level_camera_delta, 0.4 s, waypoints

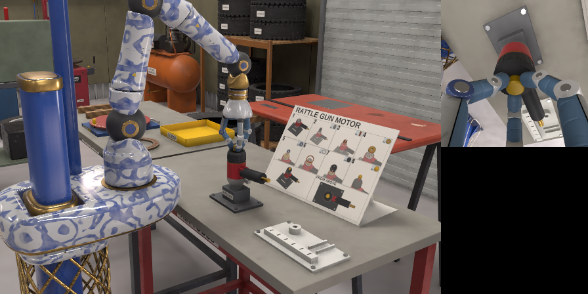R 52 448 1447, -1 100 -2, 94 0 -34, 17, tips 0 -15 146, 14 8 146, -15 9 146. Base. Camera 637, 0 30 95, 100 0 0

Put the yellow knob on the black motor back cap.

R500499500500500500504t500497500i502502500m499501500 B500500500
